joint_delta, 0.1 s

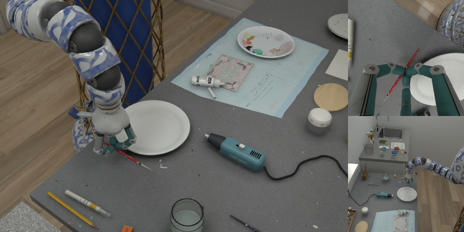R joints -41 8 30 22 59 -37 -96, 695 -39 49, 1 -1 -100, -70 71 -1, 3, tips 0 -12 132, 7 4 132, -7 5 132. Torso joints 607. Camera 1344 2 782, -71 13 -70, 17 99 1

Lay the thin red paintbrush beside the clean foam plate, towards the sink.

R500488501496502514486497t500503499i496498497m504497497
